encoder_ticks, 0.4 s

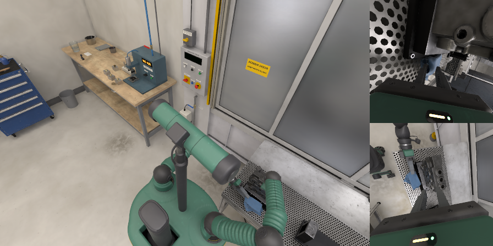R joints 95 40 101 122 -54 50 -60, 476 -296 364, 42 0 -91, 91 -1 42, 28. L joints 12 100 56 77 13 19 -27, 485 -224 49, -1 -88 -47, 0 -47 88, 26. Torso joints 728. Base. Camera -235 -289 1442, 50 48 -72, 69 -72 -1
3134,2502,3197,3434,1432,2618,1368,28,2180,3184,2681,2922,2201,2269,1735,26,728,0,0,2048

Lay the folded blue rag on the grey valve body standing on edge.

3134,2502,3197,3434,1433,2618,1368,28,2172,3190,2683,2912,2201,2266,1735,26,728,0,0,2048
